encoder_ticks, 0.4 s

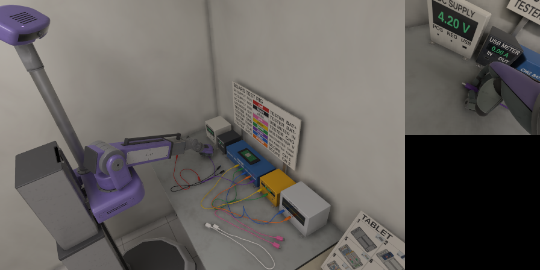R joints -19 63 92 -8 -23 38, 652 222 -4, 4 29 -96, 99 -12 0, 1, tips 18 34 104, 18 63 105, 6 37 87, -9 31 78, -18 32 70. Torso joints 697. Base. Camera 27 -969 1098, 38 73 -57, 84 -53 -12
1835,2761,92,1956,1789,2479,1,18,34,104,18,63,105,6,37,87,-9,31,78,-18,32,70,697,0,0,2048

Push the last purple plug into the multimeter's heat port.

1835,2761,92,1957,1789,2478,0,18,35,104,18,60,104,6,37,87,-8,31,78,-18,32,70,697,0,0,2048
